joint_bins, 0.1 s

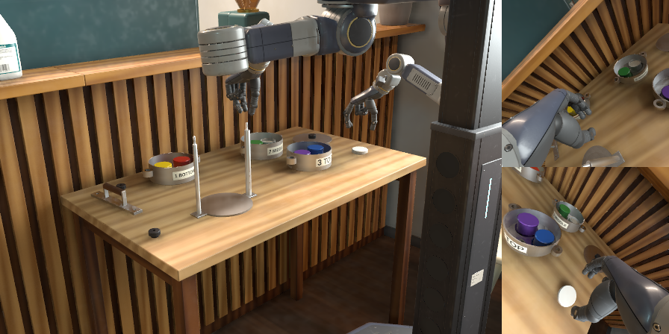R joints 92 15 -89 113 29 -78 -19, 425 -204 99, 0 0 -100, 92 40 0, 66, tips 15 6 124, 24 87 126, 6 87 125, -10 40 66, -22 39 59. L joints 81 86 -95 130 52 -67 59, 407 262 232, 1 0 -100, -100 -6 -1, 25, tips 16 -27 125, 24 -67 126, 7 -67 125, -10 -40 66, -22 -39 60. Torso joints 622. Base. Camera -787 1049 579, 78 -52 -34, -56 -83 -2

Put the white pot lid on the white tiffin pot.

134 127 122 127 127 130 126 175 128 128 128 128 128 128 128 128 128 128 128 128 128 128 128 141 132 133 124 145 137 106 66 128 128 128 128 128 128 128 128 128 128 128 128 128 128 128 128 128 128 128
